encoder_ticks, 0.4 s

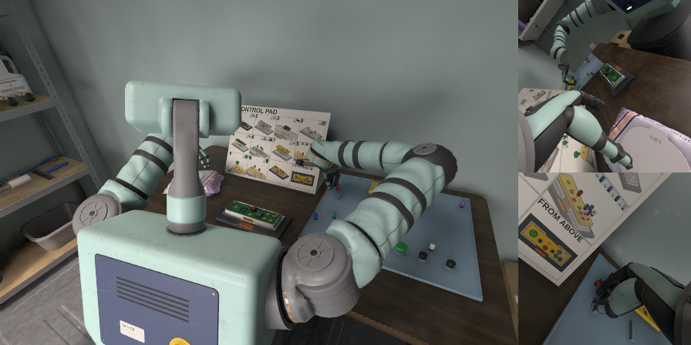R joints 119 65 -97 104 -141 85 -115, 652 -189 810, 1 -3 -100, 95 -30 2, 8, tips 14 28 104, 18 47 104, 3 49 106. L joints 141 19 132 77 23 137 -22, 583 306 879, 0 0 -100, 13 99 0, 81, tips 13 10 103, 18 -89 104, 3 -90 105. Torso joints 78. Base. Camera -127 -263 1342, 78 34 -52, 35 -93 -9
3405,2788,950,3229,440,3012,742,8,14,28,104,18,47,104,3,49,106,3654,2262,3554,2924,2306,3606,1798,81,13,10,103,18,-89,104,3,-90,105,78,0,0,2048

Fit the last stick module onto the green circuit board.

3478,2670,947,3363,407,3165,863,0,12,38,101,17,42,103,3,40,102,3653,2262,3554,2923,2307,3606,1798,81,13,10,103,18,-89,104,3,-90,105,78,0,0,2048
